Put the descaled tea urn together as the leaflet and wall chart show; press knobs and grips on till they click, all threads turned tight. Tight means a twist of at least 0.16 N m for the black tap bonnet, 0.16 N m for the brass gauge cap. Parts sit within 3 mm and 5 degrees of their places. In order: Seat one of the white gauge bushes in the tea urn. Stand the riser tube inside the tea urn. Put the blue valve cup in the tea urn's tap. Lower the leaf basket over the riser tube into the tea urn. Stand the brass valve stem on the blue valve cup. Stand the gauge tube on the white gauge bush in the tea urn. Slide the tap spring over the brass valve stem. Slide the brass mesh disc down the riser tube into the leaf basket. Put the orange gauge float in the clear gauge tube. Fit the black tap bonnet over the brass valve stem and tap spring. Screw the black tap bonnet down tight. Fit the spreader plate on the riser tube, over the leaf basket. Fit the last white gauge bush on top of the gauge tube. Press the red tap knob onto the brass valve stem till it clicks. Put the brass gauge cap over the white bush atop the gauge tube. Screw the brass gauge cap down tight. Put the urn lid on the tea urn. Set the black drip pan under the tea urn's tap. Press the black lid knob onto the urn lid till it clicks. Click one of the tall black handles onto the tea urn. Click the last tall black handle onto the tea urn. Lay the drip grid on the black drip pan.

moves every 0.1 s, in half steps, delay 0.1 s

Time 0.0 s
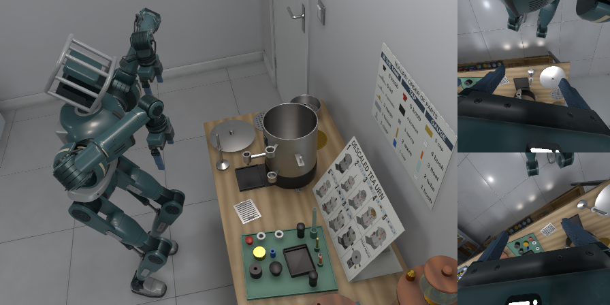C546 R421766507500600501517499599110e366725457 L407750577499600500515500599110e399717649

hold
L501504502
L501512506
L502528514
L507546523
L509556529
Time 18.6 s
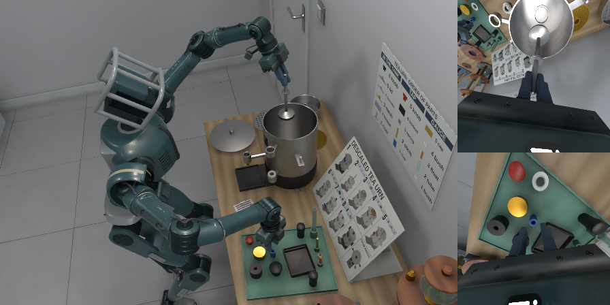C546 R504842459500600500565500576027e443763422 L529743562537590477552500585011e453728613

L507502501500498500500
hold
hold
L498508496
L496520497
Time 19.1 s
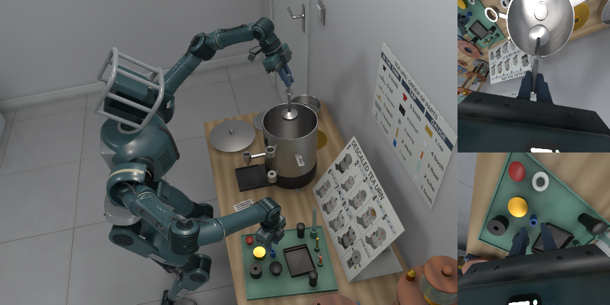C546 R504842459500600500565500576027e443763422 L531744562538590478551500586011e454729610

L496540497
L500560500
L500578500
L500586500e504526540
L498592501e502526537
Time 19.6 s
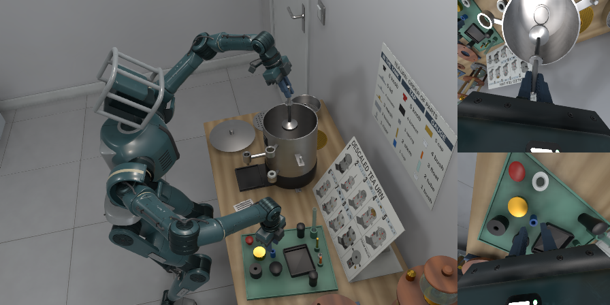C546 R504842459500600500565500576027e443763422 L531760562538590478550500586011e455734619

L498592501e504528531
L498592501e506532528
R500500500 L500588500e507530523
L500582500e507528519
L500570500e507526514
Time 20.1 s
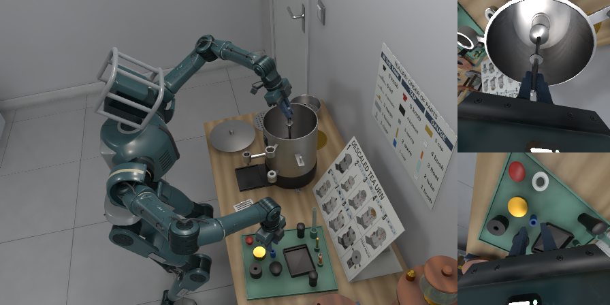C546 R504842459500600500565500576027e443763422 L531784562538590478550500586011e457742626

L497548499e502516510
L498530501e501510506
L500510500e500506504
Le499502503
hold
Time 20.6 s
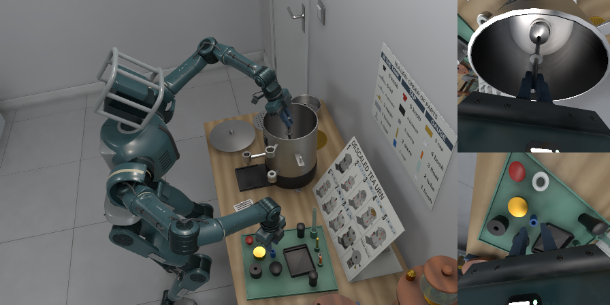C546 R504842459500600500565500576027e443763422 L531792562538590478550500586011e458745627

hold
L501502502
L505504502502500504500
L508506503502500508500
L504508500
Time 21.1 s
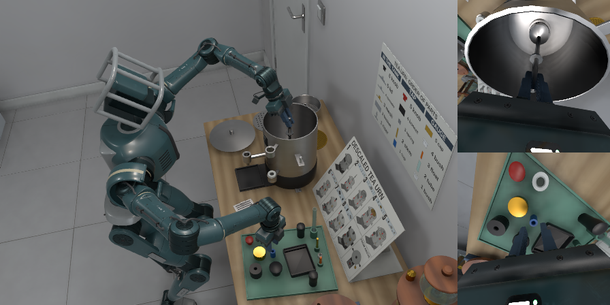C546 R504842459500600500565500576027e443763422 L531792562536591479550500587011e458745627

L502510499501500502500
L500512500
L500512500
L498512501
L498510501
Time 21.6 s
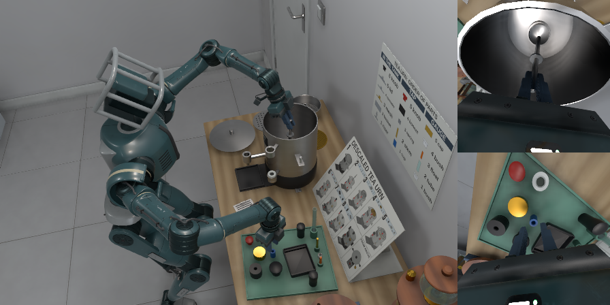C546 R504842459500600500565500576027e443763422 L532795562535591479550500586011e460746626

L500500500
hold
hold
hold
hold
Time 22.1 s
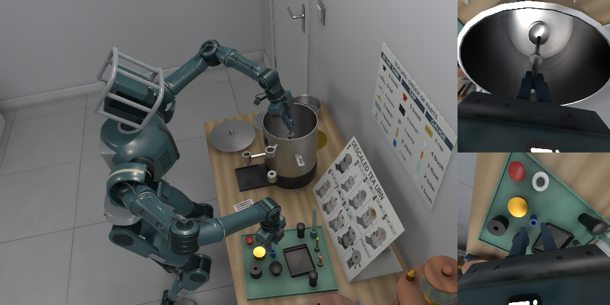C546 R504842459500600500565500576027e443763422 L532795562535592479550500586011e460746626

hold
L498490501
L498480501
L500474500
L500478500
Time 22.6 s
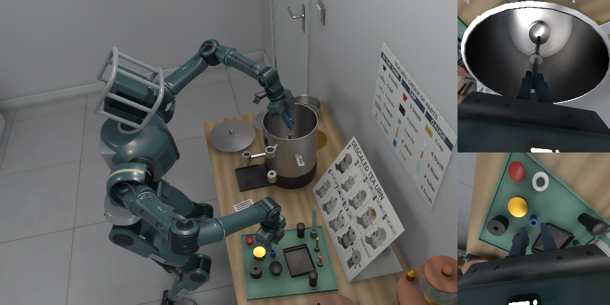C546 R504842459500600500565500576027e443763422 L532792562534592479550501587011e459746626

L500486500
hold
hold
hold
L500502500
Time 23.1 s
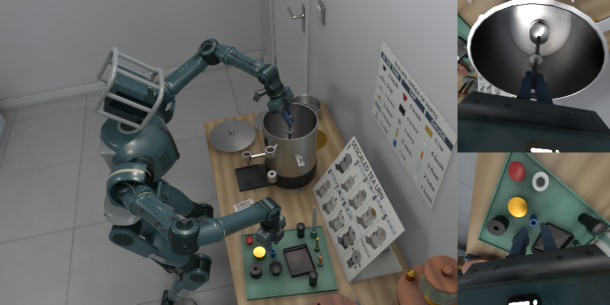C546 R504842459500600500565500576027e443763422 L532790562534592479550501586011e459745626

L499506498
L497510499
L498512501
L498512501
L498512501
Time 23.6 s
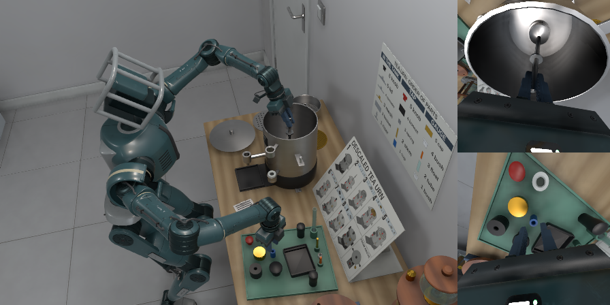C546 R504842459500600500565500576027e443763422 L531793562535592479550501586011e459746626

L500510500
L500510500
L500512500
L498512501
L500500500
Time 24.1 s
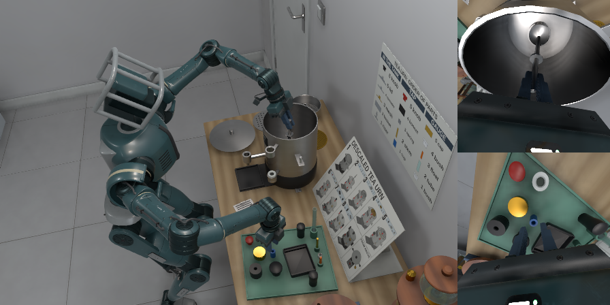C546 R504842459500600500565500576027e443763422 L531795562535591479550501587011e460747627

hold
hold
hold
hold
hold
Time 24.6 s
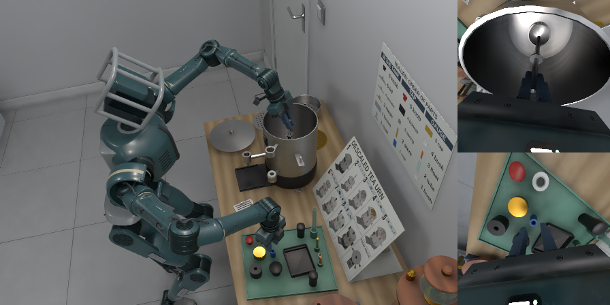C546 R504842459500600500565500576027e443763422 L531795562535592479550501586011e460747626

L500498500
L500490500
L498480501
L500476500
L500478500
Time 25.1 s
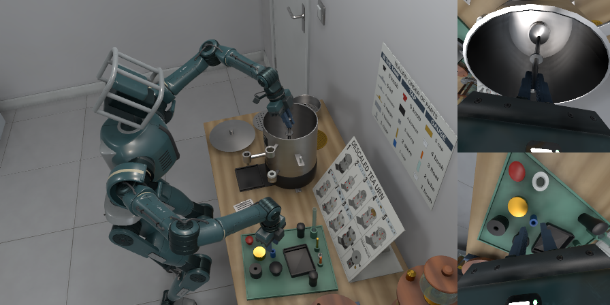C546 R504842459500600500565500576027e443763422 L531792562535592479550501586011e459746626

L500486500
hold
hold
hold
L500502500
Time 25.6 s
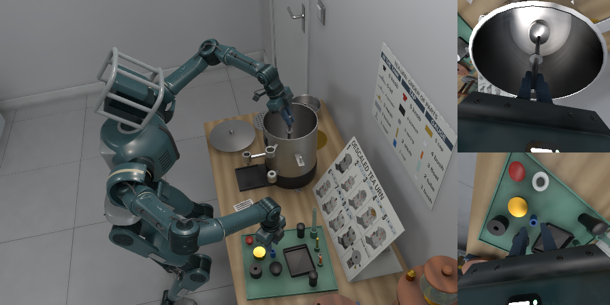C546 R504842459500600500565500576027e443763422 L531790562535592479550501586011e459746626

L502506499
L504510498
L503512496
L502512499
L500512500
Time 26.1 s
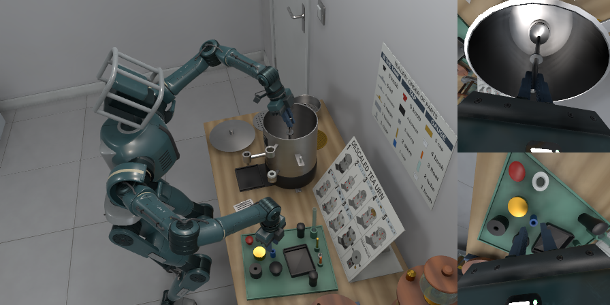C546 R504842459500600500565500576027e443763422 L532793562534592479550501586011e460747626

L500510500
L500510500500502500500
L500510500
L500512500
L500512500
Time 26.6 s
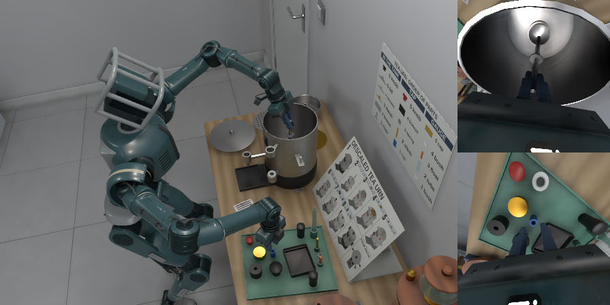C546 R504842459500600500565500576027e443763422 L532795562535591479551500586011e460748626

L498512501
L500500500500500500521
hold
hold
hold
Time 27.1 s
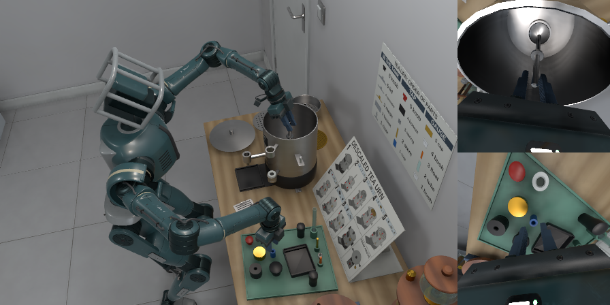C546 R504842459500600500565500576027e443763422 L532796562536591479551500586027e460748627

hold
hold
R500506500
R500514500
R498524501
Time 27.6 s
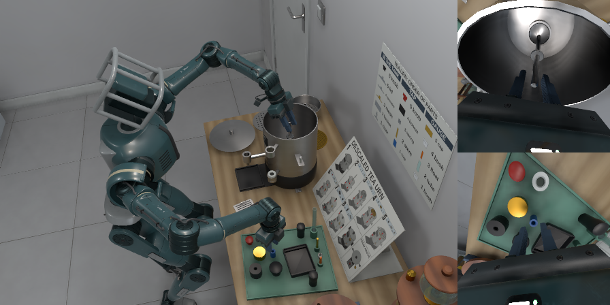C546 R504844459500600500565500576027e444763422 L532796562535591479551500586032e460748626

R497528499
R500528500
R500526500
R500522500
R500516500
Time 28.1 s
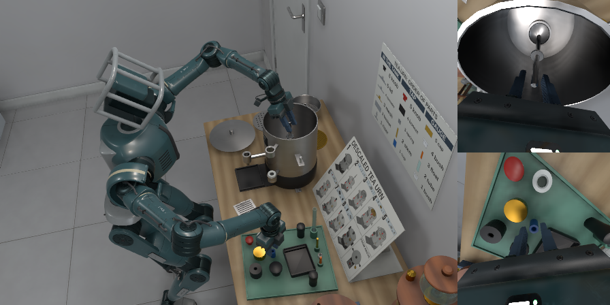C546 R504850459500600500565500576027e445766423 L532796562535591479551500586032e460748626

R500508500
R500504500
hold
R500500500500500500483
hold
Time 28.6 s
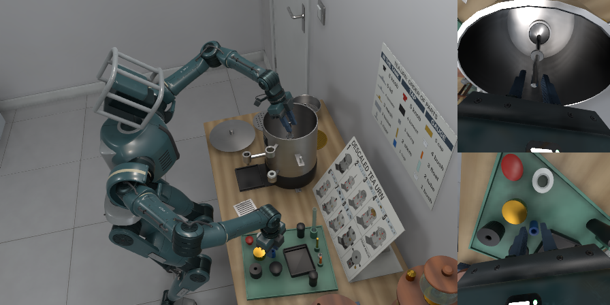C546 R504852459500600500565500576021e445767423 L532796562535591479551500586032e460748626

hold
hold
hold
hold
hold
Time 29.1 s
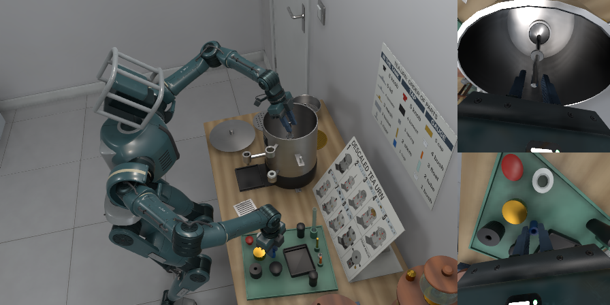C546 R504852459500600500565500576018e445767423 L532796562535591479551500586032e460748626

hold
R502500499
hold
hold
hold
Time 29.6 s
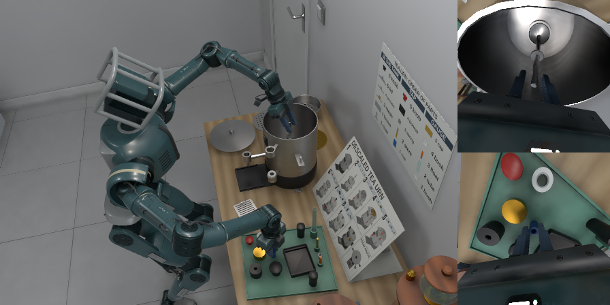C546 R504852459500600500565500576018e445767423 L532796562535591479551500586032e460748626

R500488500 L500486500
R499472503 L500468500
R493454512 L498446501
R482444528500498500500 L502432508500498500510
R466444558500486500500e495466504 L512436545500492500500e486478507
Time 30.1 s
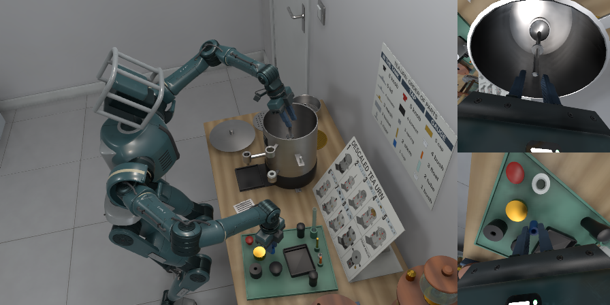C546 R503843461500600500565500576018e444763422 L532786562536591479551500586037e459745625

R451450583500472500500 L524456584500484500500e479488525
R442456598500468500500 L533476613499476498500e479498536
R440462603501470502500 L536494623499472498500e479508541
R442466602499472503500 L536506623499472498500e484512536
R445466603500472500500 L536516623500472500500e486516531
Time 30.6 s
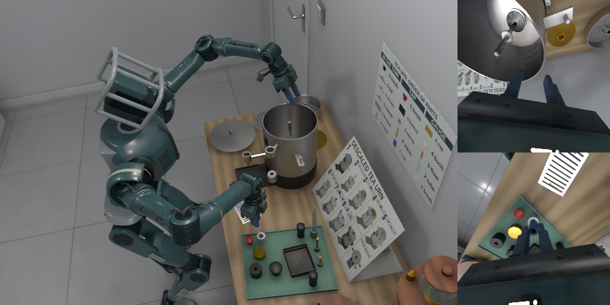C546 R490833483500600500545500589018e445756426 L539780586539591485535501594042e455744632

R453464606500470500500 L535534616502472499500
R463464610501470502500 L531552609501472497500
R479464614501470502500 L529574599499472498500
R488464616500470500500e543474590 L527586591499472498500
R502464616500472500500e539478597 L525596581499474498500
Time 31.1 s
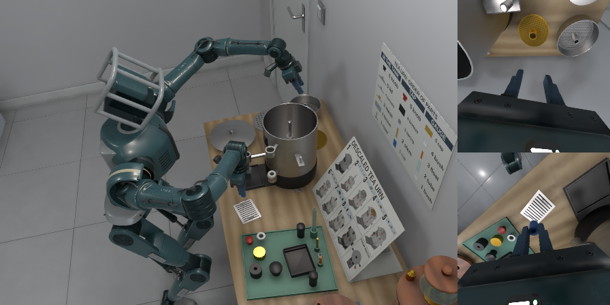C546 R480823512500600499520501598018e455749442 L547793615543590495510501600042e453751640

R512464616500472500500e534486601 L522598576501474497500
R517464616501472502500e529494604 L521600572501474497500
R517466616502472499500e522496607 L522598574499474498500
R515468608502474499500 L522598574499474498500
R515472593502478499500 L521598572502474499500
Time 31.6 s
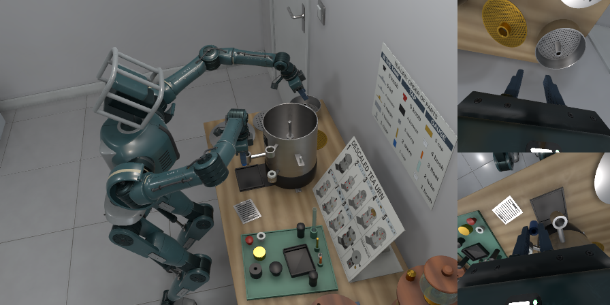C546 R484813545500600499492501600018e464746474 L554821637544590506483501599042e456765642

R511478566502484499500 L520592566502476499500e523548478
R508488540500490500500 L517580559499480498500e524542476
R502494519 L513556542501486497500e518534478
L508536527502490499500
L503516512
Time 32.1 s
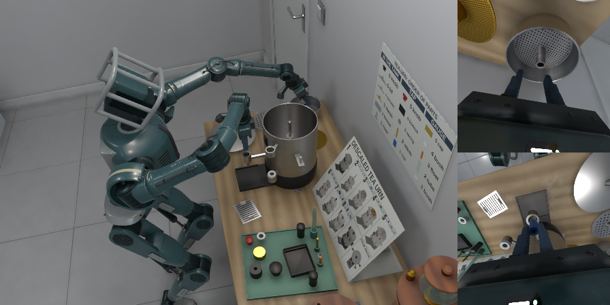C546 R486810556500600500484500599018e465747484 L557840651542589514467501595042e461776637

hold
hold
hold
R502506499
R501510497
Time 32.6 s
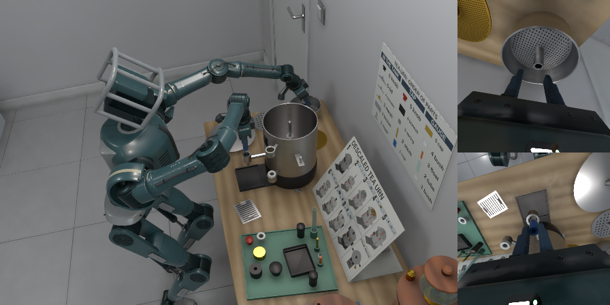C546 R486810555500600500484500599018e465747484 L557840651542589514467500594042e461776636

R501512497
R501510497
R501512497
R501512497
R502512499
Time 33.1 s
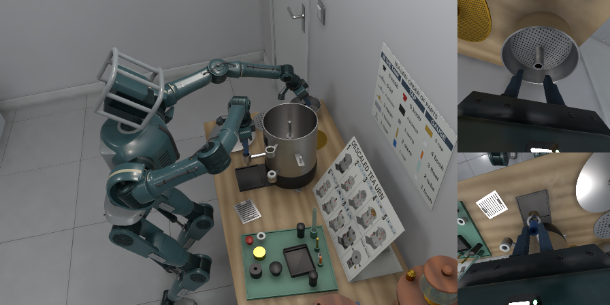C546 R486813555500600500484500599018e465748483 L557840651542589514467500594042e461776636

R500510500
R500512500
R500512500
R500512500
R498512501
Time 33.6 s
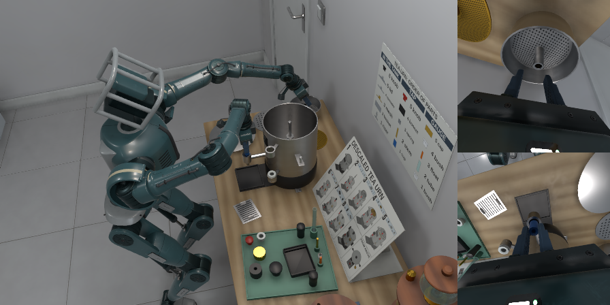C546 R486816555500600500484500599018e466750483 L557840651542589514467500594042e461776636

R500512500
R500512500
R500512500
R500512500
R500512500
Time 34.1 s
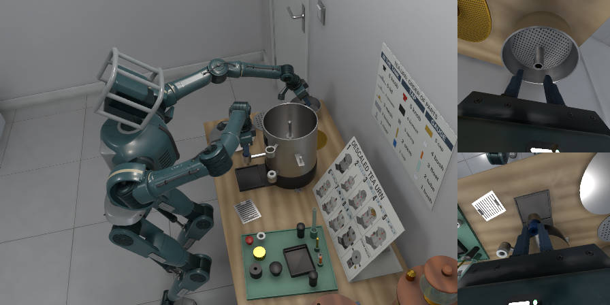C546 R486819555500600500484500599018e466751483 L557840651542589514467500594042e461776636

R500512500
R500510500500500500510
R500506500500500500509
hold
hold
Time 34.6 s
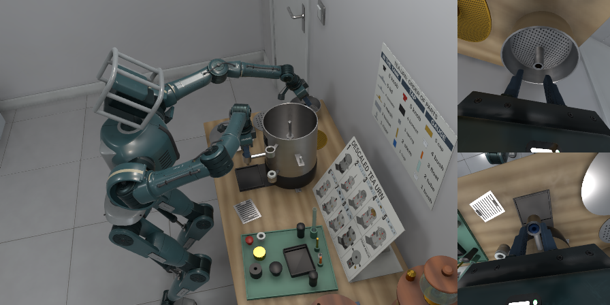C546 R486822555500600500484500599027e467752484 L557840651542589514467500594042e461776636

hold
hold
L498506501
L495514504
L494522505
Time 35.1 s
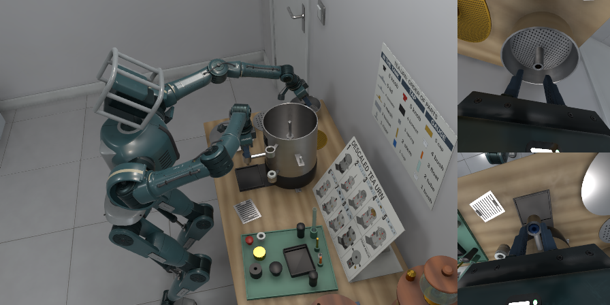C546 R486822555500600500484500599027e467752484 L557841651542589514467500594042e461777637

L495526504
L498528501
L500526500
L499524498
L500518500
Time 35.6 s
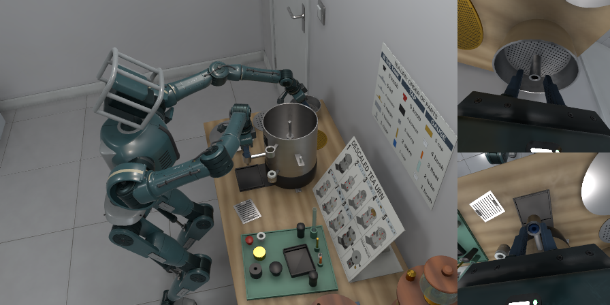C546 R486822555500600500484500599027e467752484 L556848652542589515467500594042e461780636

L500510500
hold
hold
L500500500500500500468
hold
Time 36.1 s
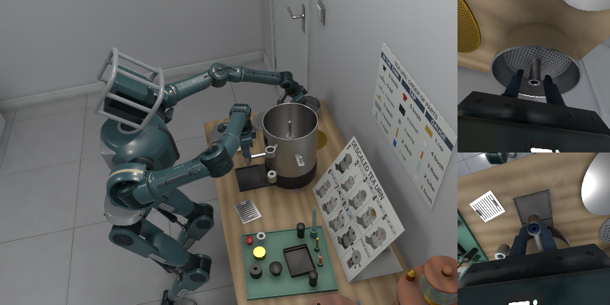C546 R486821555500600500484500599027e467752484 L556849652542589514467500594041e461781636

hold
hold
L500500500
hold
hold
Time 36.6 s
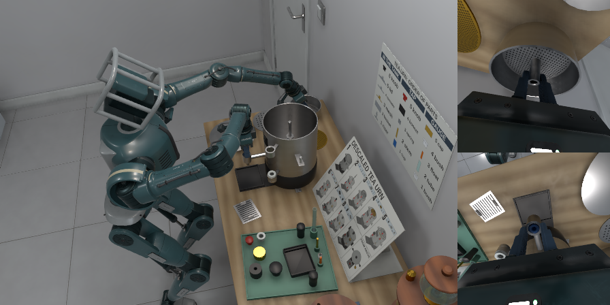C546 R486822555500600500484500599027e467752484 L556849652543589514467501594021e461781636

hold
R500486500 L500486500
R501470497 L500468500
R505446482e490468483 L500440500
R507432463500504500493 L497420495
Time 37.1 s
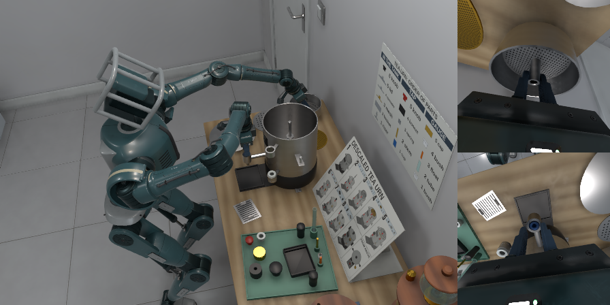C546 R486816553500600500484500599027e466749482 L556844652542589514467500594021e460778638

R511440439500530500500 L493396486500502500500
R516462422500556504500 L489384472500506500500e480432518
R520482402501570506500 L486380456500514500500
R523492390501574506500 L480386443500522500500
R527496383502576504500e471490405 L477390431500528500500
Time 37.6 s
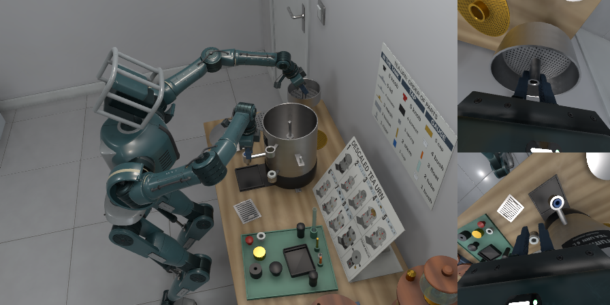C546 R491806532497600501531500595020e461744463 L553815643544589510476500597021e455762643

R531502384502574504500e467494412 L474396426500528500500
R539508386504574505500e471506421 L472400422500528500500
R549518393504574505500e477516433 L472400422500528500500
R560528401504576503500e482520449 L473400420500528500500
R567536409504576503500e491526462 L472402416500530500500
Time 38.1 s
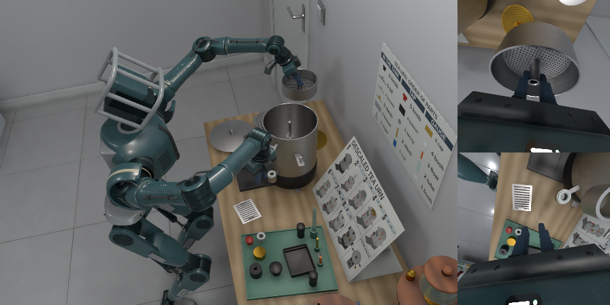C546 R502810503496600507584500554020e454746444 L546788623545589499502500600021e450751643

R575542416505574502500e500528476 L468414409500530500500
R582548420505572502500e505530487 L463428398500530500500
R583552423504572500500 L461452388500530500500
R585552427504572498500 L458470383498530501500
R587552426505572497500 L456490379498530501500e506484480
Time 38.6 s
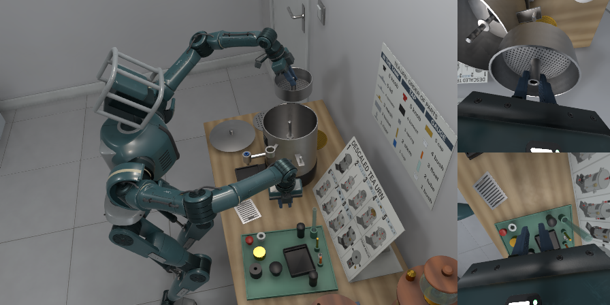C546 R523822481501599513599500489020e457754441 L536772595543589487529500596021e450743638

R585550427505570497500 L456504379500528500500e509484476
R578546430505566497500 L458510387500526500500e512488474
R569540441503558496500 L463510398498524501500e514494473
R551530458501542497500 L472508427498518501500e512496479
R533518476501524497500 L483504455500510500500
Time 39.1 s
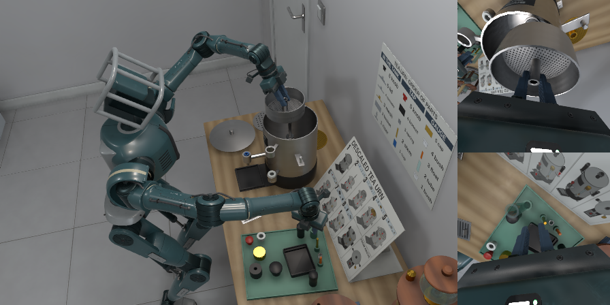C546 R541834464510599514579501439020e463766447 L526773568539589477550500587021e453740632

R517506490501512497500 L490500478
L497500493
R501500502
hold
hold
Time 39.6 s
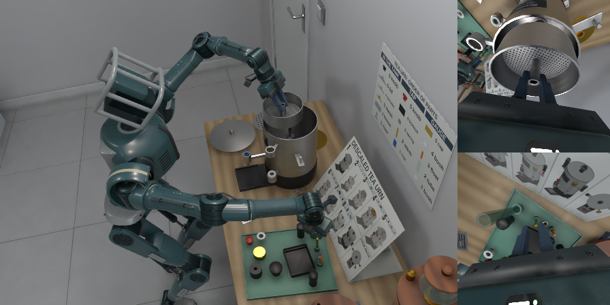C546 R543835463511598513576500435020e463767448 L525774565539589477551500586021e453740631

L505500497
L511504495
L520510491499502498500
L527514487
L524512489
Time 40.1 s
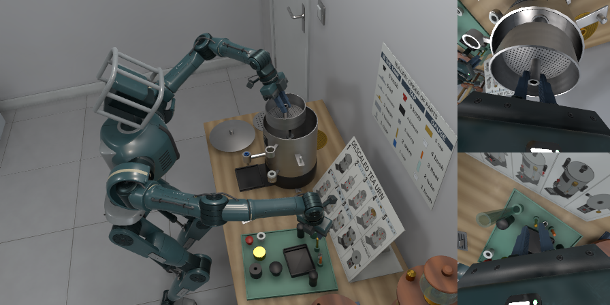C546 R543834463511598513576500435020e463767448 L528775564539589476552500586021e455741629

L516508492
hold
L502500499
hold
hold
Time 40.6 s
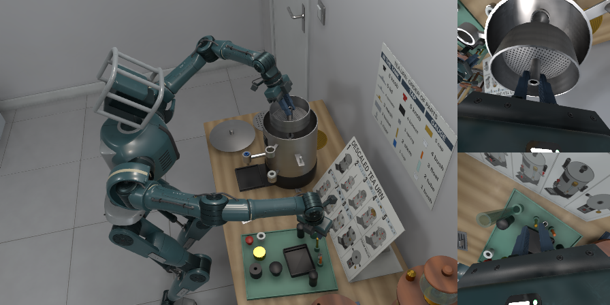C546 R543834463511598513576500435020e463767448 L531777563539589476552500586021e457742627

L500502500
L500506500
L500510500
L498510501
L498510501
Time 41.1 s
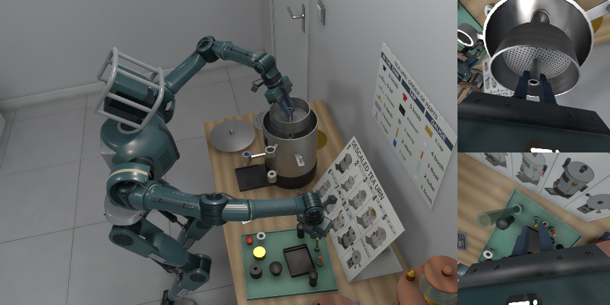C546 R543834463511598513576500435020e463767448 L531779563539589476552500586021e457743627

L500510500
L500512500
L500510500
L500506500
hold
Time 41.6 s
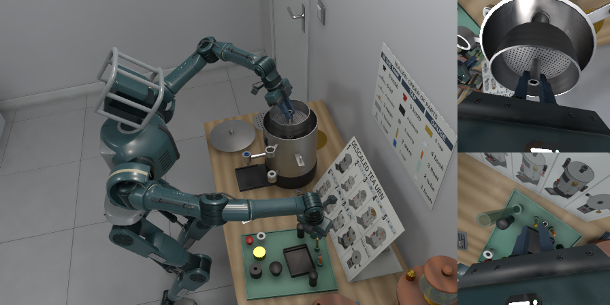C546 R543834463511598513576500435020e463767448 L531781563539589476552500586021e457744628

hold
hold
L500508500
L500520500
L498538501e501508506
